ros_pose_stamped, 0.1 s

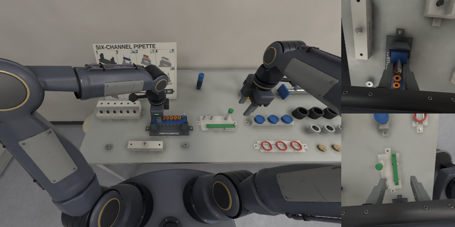R 341 -332 977, 1 0 -100, -100 9 -1, 50. L 382 11 890, 0 0 -100, 100 -9 0, 20. Base. Head -6 55. Camera 43 -8 1406, 56 -6 -82, -10 -100 0
right_pose: {position: {x: 0.3406, y: -0.3320, z: 0.9767}, orientation: {x: -0.675, y: 0.738, z: -0.001, w: 0.003}}
right_gripper: {position: 0.0499}
left_pose: {position: {x: 0.3818, y: 0.0106, z: 0.8900}, orientation: {x: -0.738, y: -0.675, z: 0.000, w: 0.002}}
left_gripper: {position: 0.0203}
base: {forward: 0.0000, left: 0.0000, turn_left: 0.000}
head: {pan: -0.098, tilt: 0.966}

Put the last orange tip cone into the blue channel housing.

right_pose: {position: {x: 0.3406, y: -0.3321, z: 0.9767}, orientation: {x: -0.675, y: 0.738, z: -0.001, w: 0.003}}
left_pose: {position: {x: 0.3818, y: 0.0106, z: 0.8896}, orientation: {x: -0.738, y: -0.675, z: 0.001, w: 0.002}}
left_gripper: {position: 0.0287}
base: {forward: 0.0001, left: 0.0000, turn_left: 0.001}
head: {pan: -0.097, tilt: 0.966}
